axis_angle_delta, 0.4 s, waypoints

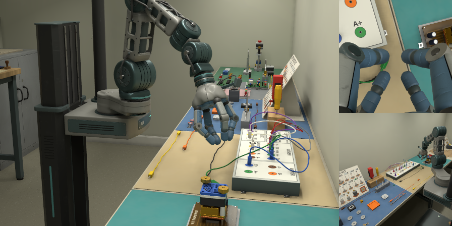R 506 -354 154, 34 -35 -87, -83 -55 -10, 33, tips 0 -26 157, 25 0 158, 0 26 158, -25 0 158. Base. Camera 617 -1551 525, -21 95 -24, 98 22 1

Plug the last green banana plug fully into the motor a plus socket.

position: -0.7 -0.5 -0.9; rotation: 0.36 -0.49 -0.80 17.6; gripper: 3.3; thumb: 0.0 0.0 0.0; index: 0.0 0.0 0.0; middle: 0.0 0.0 0.0; ring: 0.0 0.0 0.0
base: 0.0 0.0 0.0
